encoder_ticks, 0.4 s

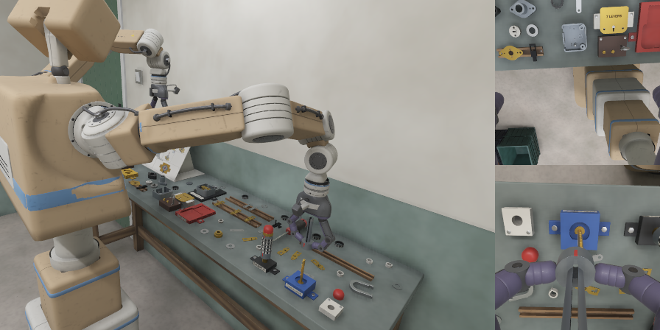R joints 121 55 -137 77 -73 21 18, 396 -519 142, -1 0 -100, 0 100 0, 26, tips 0 -23 130, 0 19 130. L joints 136 17 -115 88 -84 43 -117, 400 204 327, 0 0 -100, 0 -100 0, 126, tips 0 75 146, 0 -74 147. Torso joints 552. Base. Camera -206 -851 569, 69 65 -32, 70 -71 7
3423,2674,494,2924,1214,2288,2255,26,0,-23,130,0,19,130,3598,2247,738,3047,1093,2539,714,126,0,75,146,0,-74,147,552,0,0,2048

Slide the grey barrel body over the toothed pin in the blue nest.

3366,2661,507,2904,1248,2279,2259,11,0,-17,127,0,8,125,3598,2246,738,3045,1093,2540,713,126,0,75,146,0,-74,147,551,0,0,2048
